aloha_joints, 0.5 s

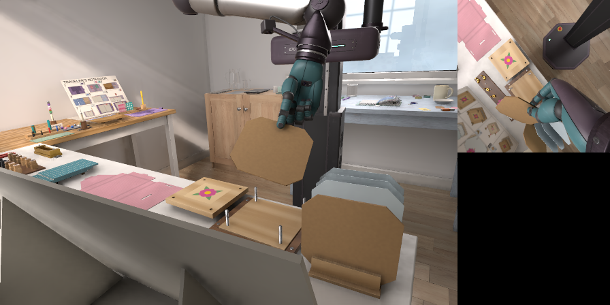R joints 46 89 73 127 61 -85 77, 454 32 204, 81 -5 -58, -57 -26 -78, 0, tips 15 41 124, 16 54 126, 6 45 64, -10 41 58, -22 41 52. Torso joints 856. Base. Camera 974 199 331, -83 -46 -31, -46 88 -6
[0.801, 1.556, 1.269, 2.221, 1.061, -1.487, 1.346, 0.00, 0.015, 0.041, 0.124, 0.016, 0.054, 0.126, 0.006, 0.045, 0.064, -0.010, 0.041, 0.058, -0.022, 0.041, 0.052, 0.856, 0.000, 0.000, 0.000]

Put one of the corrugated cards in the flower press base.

[0.966, 1.769, 1.062, 2.185, 0.739, -1.263, 1.558, 0.00, 0.016, 0.048, 0.122, 0.017, 0.046, 0.123, 0.006, 0.045, 0.064, -0.011, 0.042, 0.057, -0.021, 0.041, 0.052, 0.858, 0.000, 0.000, 0.000]
